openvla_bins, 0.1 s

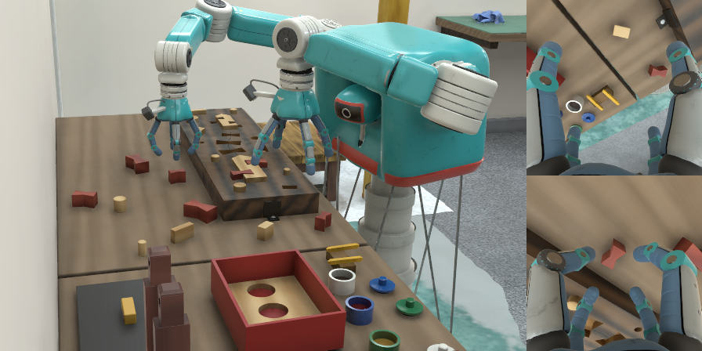R -201 -58 1587, -3 93 36, -20 -36 91, 57, tips 0 -35 123, 35 0 123, 0 35 123, -35 0 123. L 54 -36 1261, -3 93 36, -39 -34 86, 126, tips 0 73 123, 73 0 123, 0 -73 123, -73 0 123. Base. Camera 599, 3 -93 -36

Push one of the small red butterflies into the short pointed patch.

129 128 128 128 118 124 115 128 128 128 128 128 128 128 128 128 128 128 128 128 128 128 128 128 128 255 128 128 128 128 128 128 128 128 128 128 128 128 128 128 128
